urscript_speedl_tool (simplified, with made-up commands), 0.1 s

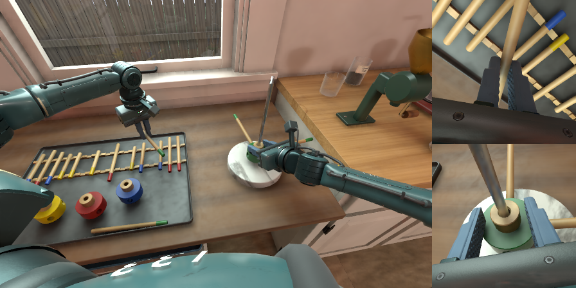R 136 453 444, -37 47 80, 91 0 42, 46. L -237 452 498, -1 100 0, -76 0 -65, 11. Base. Head 21 45. Camera 554, 0 71 71, 100 0 0

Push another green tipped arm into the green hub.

right: speedl(in_tool([-0.010, 0.004, 0.000, 0.70, 0.01, -0.39]), a=5)
right: rq_move(148)
left: speedl(in_tool([0.103, -0.069, -0.027, -0.01, -0.02, 0.99]), a=5)
left: rq_move(255)
set_base([0.000, 0.000, 0.00])
set_head([0.00, 0.00])
